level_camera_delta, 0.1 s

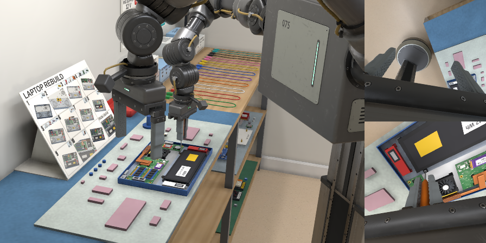R 27 678 1573, 0 100 0, -50 0 -86, 14. L -67 395 881, 0 100 0, -62 0 79, 110. Base. Camera 766, 2 37 93, 100 -4 0

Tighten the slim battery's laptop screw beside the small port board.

R500499500499487500486 L499500500 B500500500
